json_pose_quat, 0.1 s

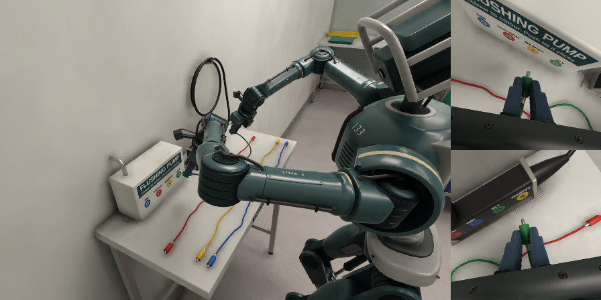R 577 -187 964, 49 -15 -86, -29 -96 0, 13. L 582 145 969, 46 13 -88, 29 -96 1, 13. Base. Camera 138 697 1508, 40 -74 -55, -88 -47 -1
{"right": {"position": [0.577, -0.187, 0.964], "rotation": [0.038, 0.954, -0.144, 0.260], "gripper": 0.013}, "left": {"position": [0.582, 0.145, 0.969], "rotation": [0.030, -0.959, -0.142, -0.243], "gripper": 0.013}, "base": [0.000, 0.000, 0.000]}

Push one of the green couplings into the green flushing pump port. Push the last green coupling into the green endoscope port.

{"right": {"position": [0.579, -0.168, 0.949], "rotation": [0.017, 0.962, -0.069, 0.262], "gripper": 0.000}, "left": {"position": [0.584, 0.117, 0.954], "rotation": [0.006, -0.966, -0.067, -0.249], "gripper": 0.000}}
